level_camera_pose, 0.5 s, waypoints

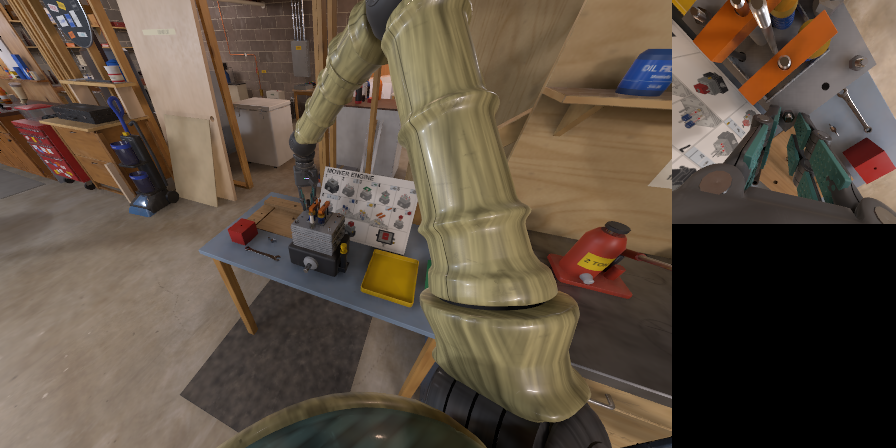R -107 468 730, 0 100 0, -98 0 -20, 21. Base. Head -32 38. Camera 683, 0 62 79, 100 0 0
R473617433500600500402500480021 B500500500 E500500

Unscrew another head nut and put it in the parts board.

R471617431500600500430500429009 E501500
